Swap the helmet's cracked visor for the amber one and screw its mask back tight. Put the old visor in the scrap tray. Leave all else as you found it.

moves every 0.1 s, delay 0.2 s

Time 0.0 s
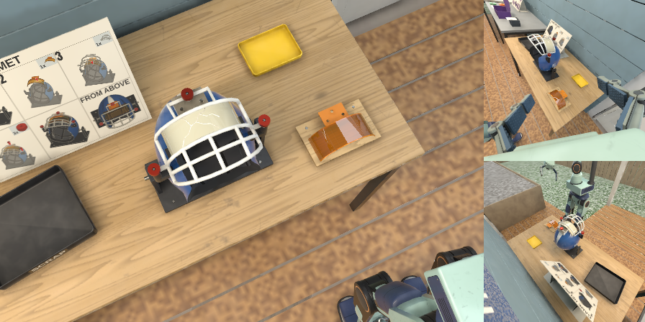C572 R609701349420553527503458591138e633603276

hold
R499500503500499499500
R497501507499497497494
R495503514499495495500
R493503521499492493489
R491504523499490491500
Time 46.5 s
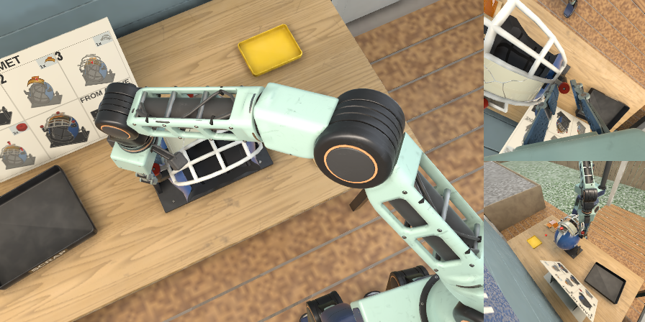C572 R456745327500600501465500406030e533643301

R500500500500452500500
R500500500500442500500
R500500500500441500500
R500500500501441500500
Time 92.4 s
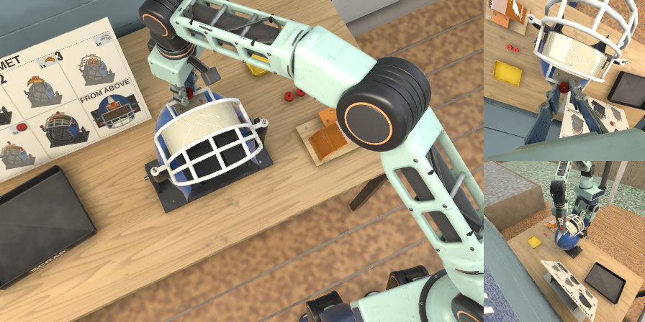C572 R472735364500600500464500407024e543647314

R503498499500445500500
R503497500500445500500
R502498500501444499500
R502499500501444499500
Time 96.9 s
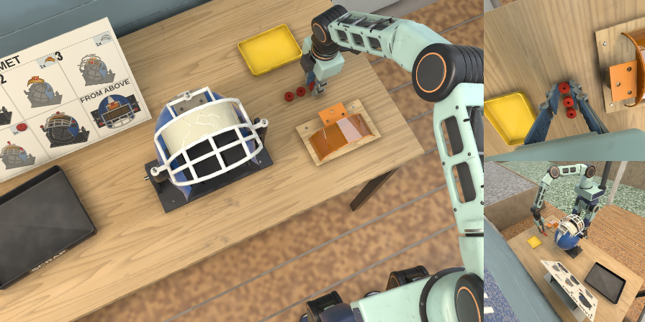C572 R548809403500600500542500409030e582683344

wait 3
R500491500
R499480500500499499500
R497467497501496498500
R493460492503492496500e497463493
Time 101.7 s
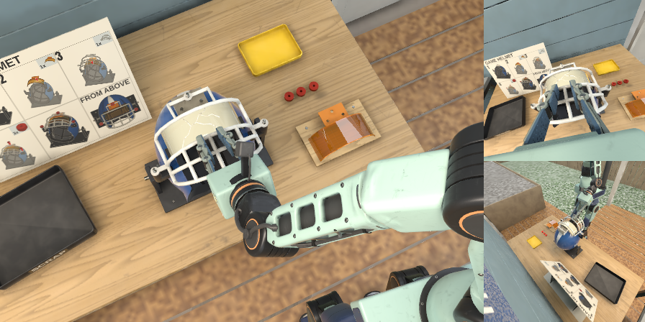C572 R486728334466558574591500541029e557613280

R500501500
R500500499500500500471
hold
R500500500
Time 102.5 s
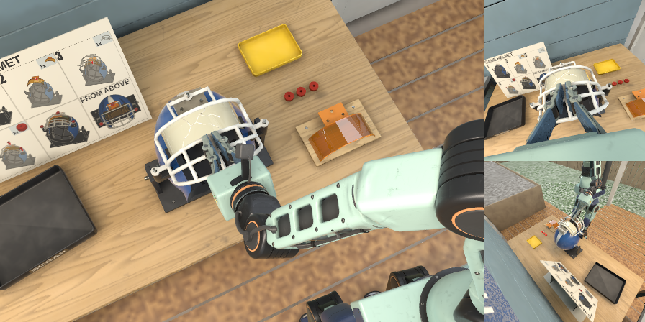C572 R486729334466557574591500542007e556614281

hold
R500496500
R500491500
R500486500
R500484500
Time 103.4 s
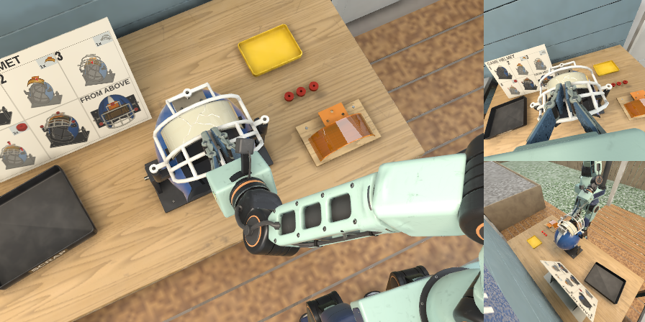C572 R486723334466558574591500542007e561611277

hold
R500498500500500500500
hold
hold
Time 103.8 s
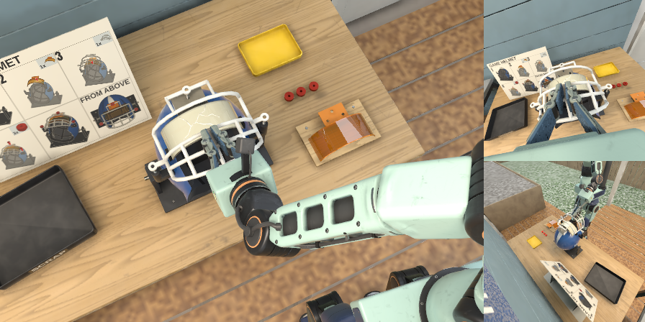C572 R486722334466557575591500542007e561611277

hold
hold
R500499499
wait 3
R500490502500499500500
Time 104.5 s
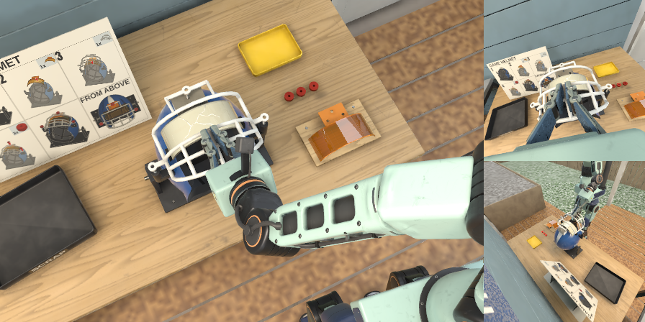C572 R486722334466557575591500542007e561611277

R499482506
R496478520500496500500
R491479535499493500500
R491481546498492499500
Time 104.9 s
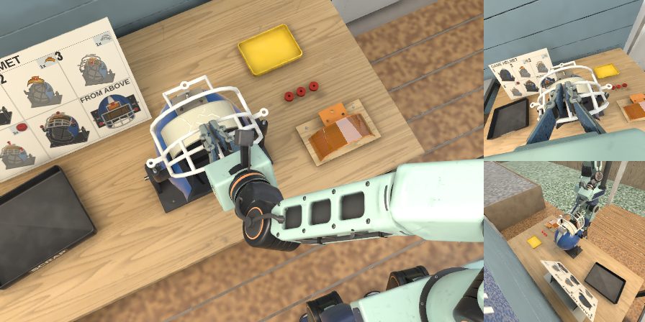C572 R486717336465558574590500543007e564609275

R493483548499492499500
R494485550500491499500
R495489551499491499500
R495493552499490499500
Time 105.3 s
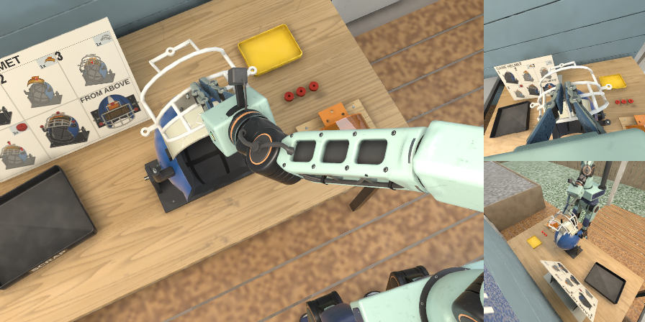C572 R482710356457561567584500554007e570608277

R496497552500490499500
R497501553500490500500
R497506551500490500500
R496512550500489500500
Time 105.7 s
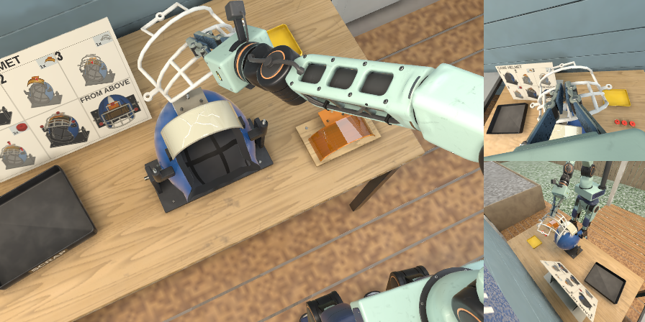C572 R481708378449563558574500567007e569612288

R496518548501489501500e502530548
R497526545501489502500e506536551
R496532539502489502500e511541551
R497538534502490502500e513545549
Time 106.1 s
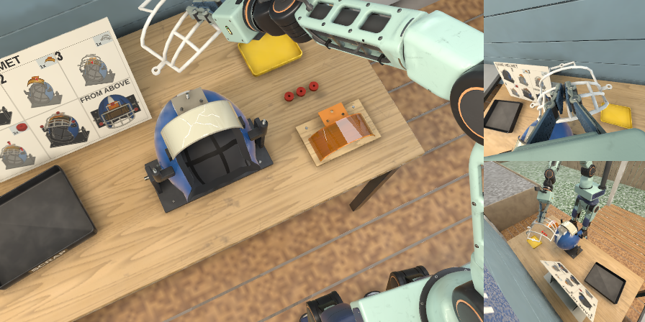C572 R480715400440564548562500578007e569622306

R497543527502491502500e513548545
R497546520502492503500e513549539
R498550514501493503500e512552535
R497551509501494503500e511551529
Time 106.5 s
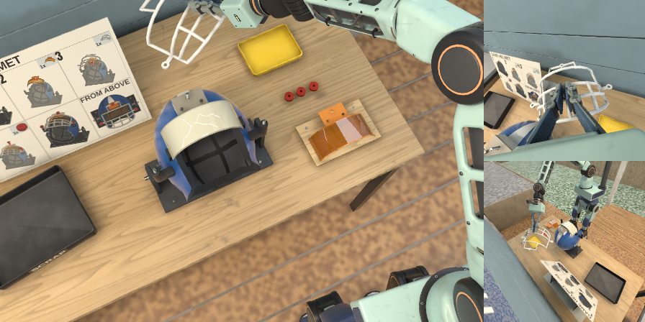C572 R479733413432562539549499587007e573641326

R497551504501494502500e509550524
R497552499500495502500e508550520
R497552497500496502500e505548515
R497553494500496502500e504549512
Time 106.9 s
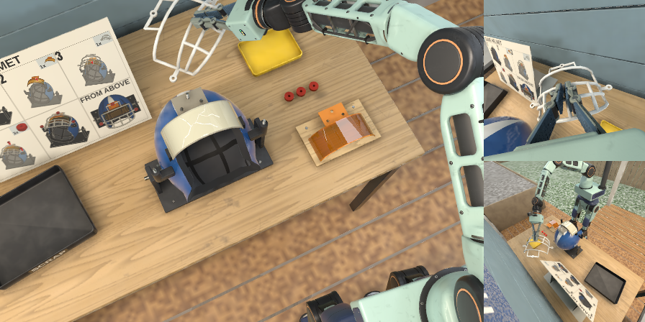C572 R478755417427560533540499592007e576662339

R497552493501497502500e502548509
R498546494501498501500e502544506
R499539496500499501500e500536502
R500529498
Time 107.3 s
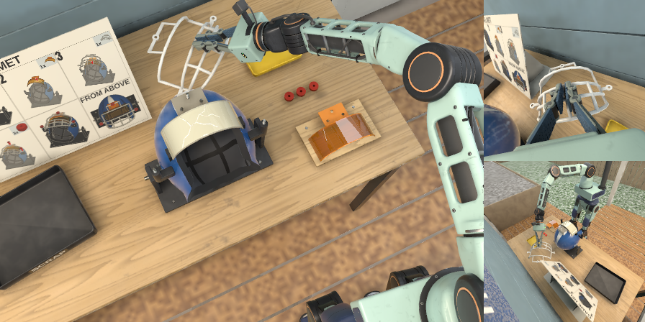C572 R477778416424558529535499594007e578683344

R500522498e497521500
R500514499e498514500
R500509499e499508499
Re500504500
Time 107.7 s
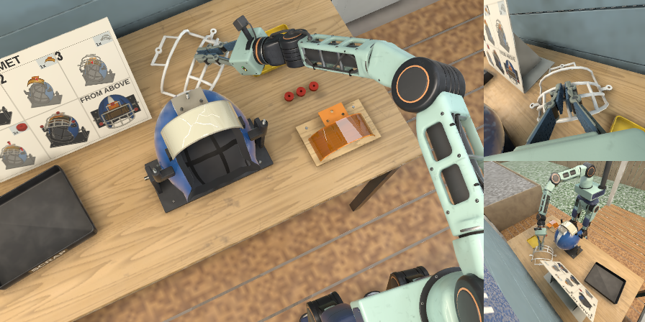C572 R477790415423557528534499594007e577695344

hold
hold
hold
R500500500499500499521
hold
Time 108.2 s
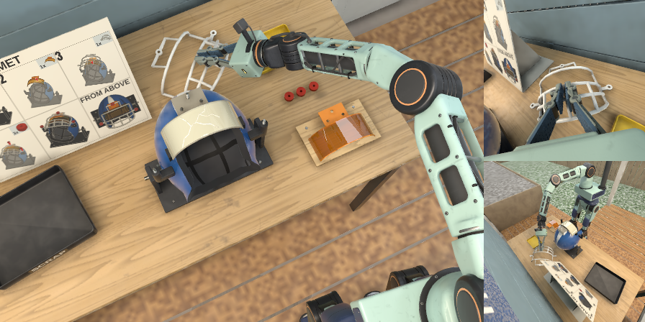C572 R476792415423557529534499594007e576698344

R500501499
hold
hold
hold
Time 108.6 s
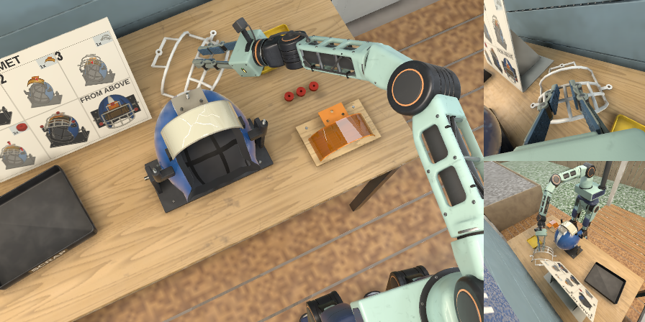C572 R476792415424558528534500594028e575697344

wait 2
R500491500
R500480500500500500503e509487502
R502468501500499500500
R505461500500497500516
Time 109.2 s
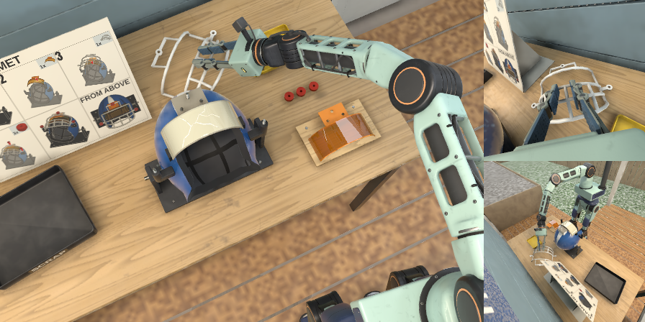C572 R476789415424558528534500594028e576696344

R508453500500494501500
R511450497500492501523
R513449492500489500500
R511450486500487500526
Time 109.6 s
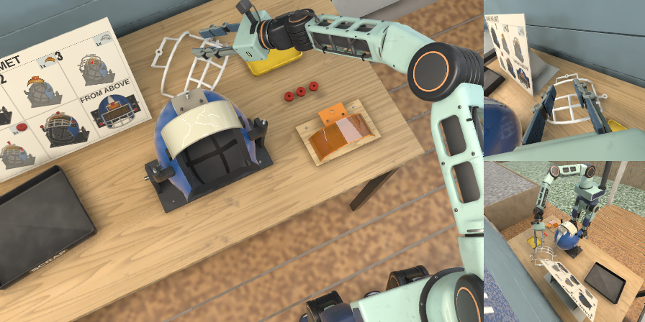C572 R479772415422557524529500596046e580683344

R509453478499486500500
R508456470499485500526
R506460464500485501500
R504464460500484501526
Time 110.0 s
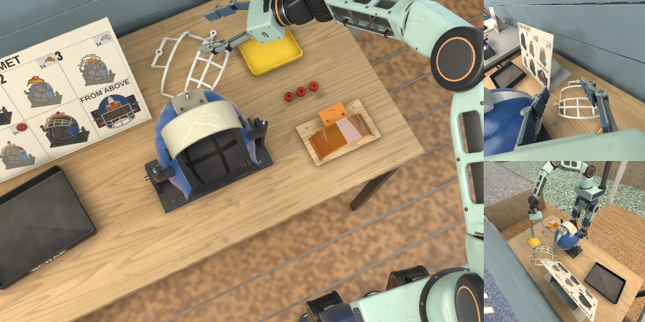C572 R483750407419557509511500599078e583666341

R502469456499484500500
R499472452499484500526
R498476450499485500500
R497479448499486500523e503478488
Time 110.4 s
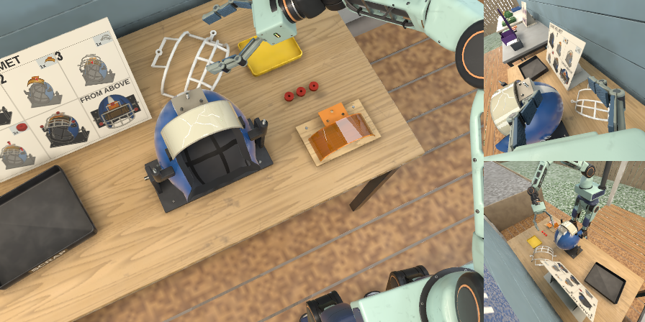C572 R485735390418557491489499599110e586652335

R496484447500487500500e503480488
R495488447500487499507e500482488
R494492449499488499500
R493495454499490500500
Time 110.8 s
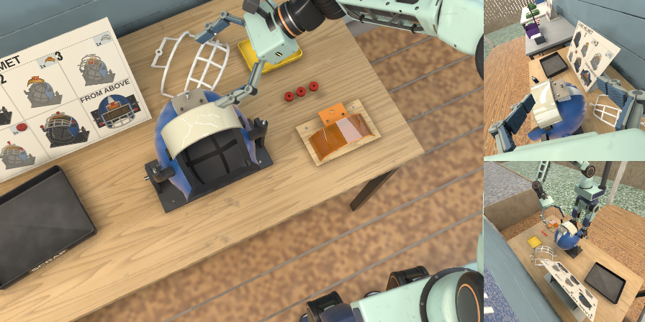C572 R483728368422557476471499596137e587642330

R495499466500493500500
R497500479500496500500
R498500491
R499500498499499500500
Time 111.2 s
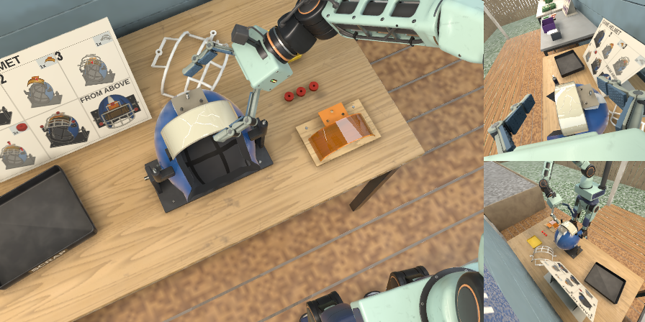C572 R480726350425558467459499591137e586636325

hold
hold
R500505501500500500479
R500511502500500500460
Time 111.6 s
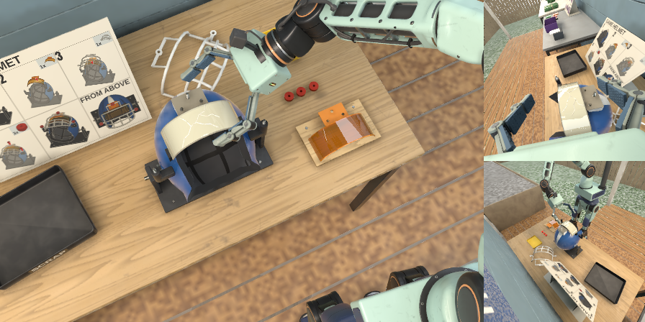C572 R480726349426558465458500591137e586636325

R499515503500500500460
R499515502500500500460
R499515501500500500468
R500514501500500500478
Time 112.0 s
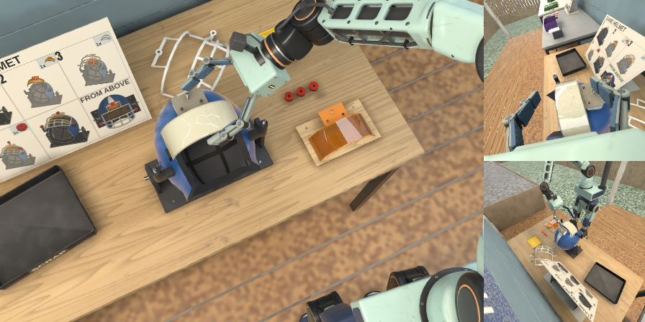C572 R480731350426558465458500591109e585638327

R500512500
R500509500
R500505500
hold
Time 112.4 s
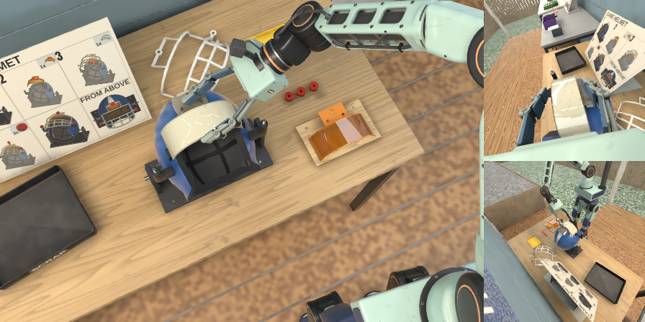C572 R480736350426557465458500591079e585642330

R500500500
R500500500501500500460
R500500500500500500460
R500500500500500500460
R500500500500500500460
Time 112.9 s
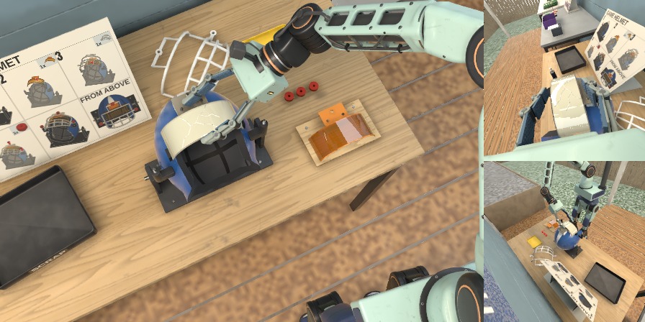C572 R480737350426558466458500591079e585643330

R500500500500500500490
R500500500500500500490
R500500500500500500490
hold
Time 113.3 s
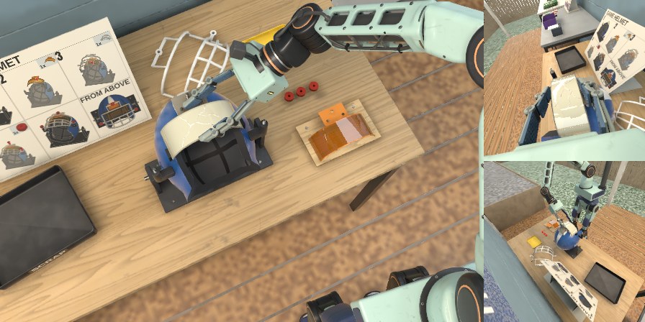C572 R480737350426558465458500591066e585643330

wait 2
R500495500
R500490500
R500487500
R500486499
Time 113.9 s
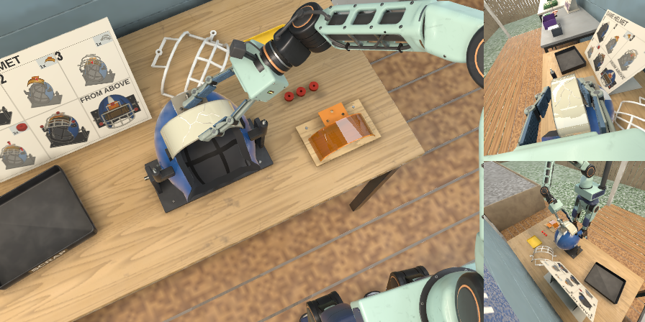C572 R480736350426558465458500591066e585642330

R500487500
R500490500
R500495500
hold
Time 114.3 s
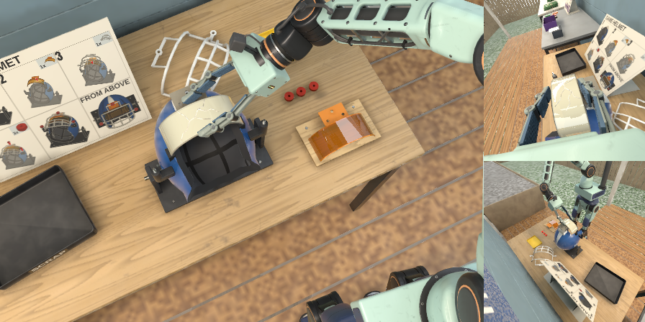C572 R480730350426558466458500591066e585639327

R500499500
hold
R499498500
R497492499
R494484498500501500500
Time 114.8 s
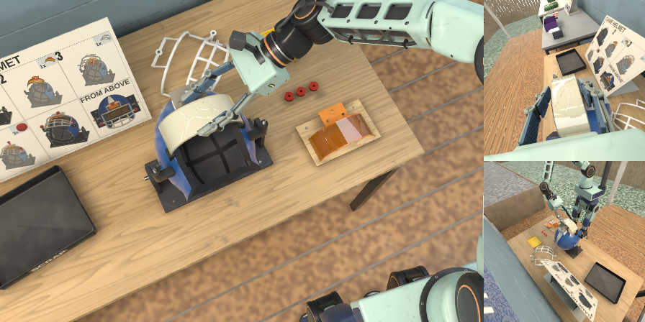C572 R480729350426558465458500591066e585638327

R482476496501502499500
R469473492501504498500
R458476489501505497500e479489486
R454481488501506498500
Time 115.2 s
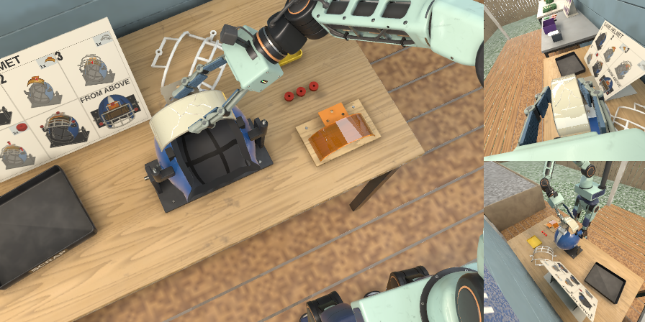C572 R474721349426558467460500592066e583635324

R452490487501507498500
R450498486501508498500
R449506484501508498500
R452513485501509498500
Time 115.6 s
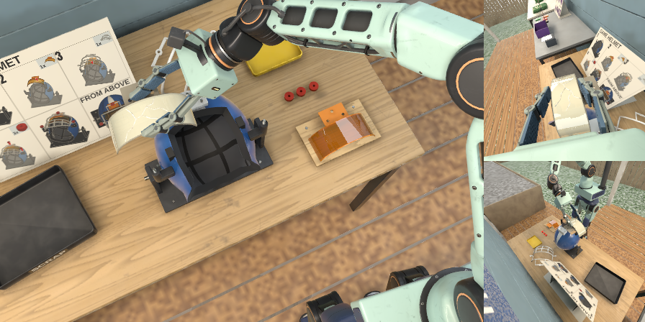C572 R454715343426562474468501595066e572631318

R454519485501509498500
R455524485501508499500
R457528485501508499500
R459531485501509499500
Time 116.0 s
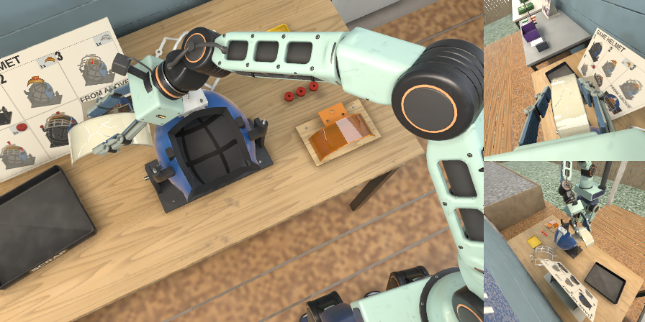C572 R433721337425564484479501598066e556634314

R461533485501509500500
R462536485501508501500
R465538487501508501500
R467538487500508501500
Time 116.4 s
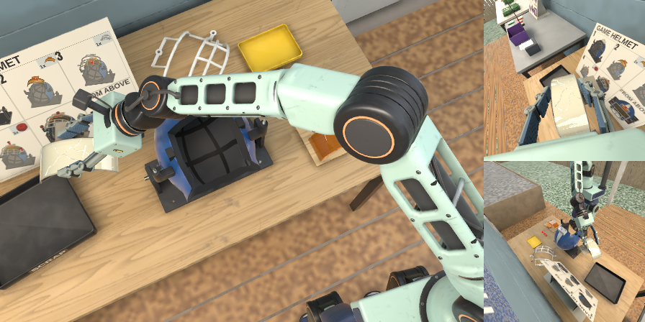C572 R415734330424565493491500600066e541643309

R468539486500508502500
R469541486501508502500
R471544486501508502500
R473544487500508503500
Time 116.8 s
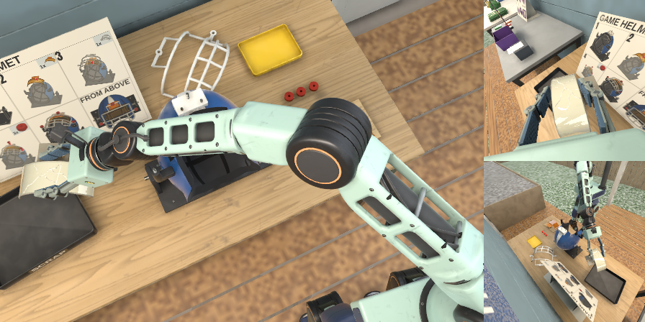C572 R400750324423563501502500600066e527657305

R474546487500507503500
R477546488501507503500
R481544488501507503500
R485541489501506503500
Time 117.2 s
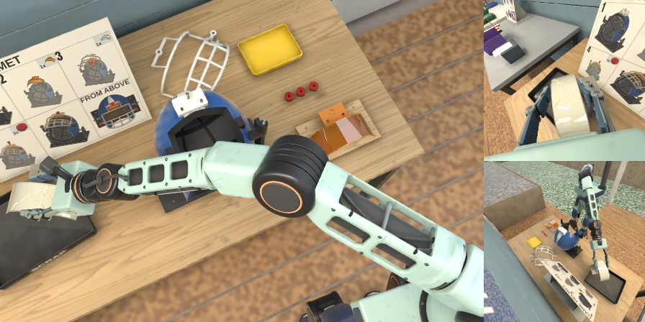C572 R387769318421561510512500599066e516676300

R490532492501505502500
R494521496
R498510499500501501500e496512493
Re499503498
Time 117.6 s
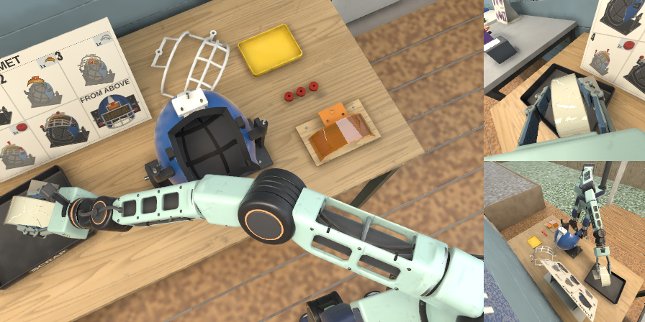C572 R381784313420558517520500598065e511695294

hold
hold
R497506501500501499500
R493512502
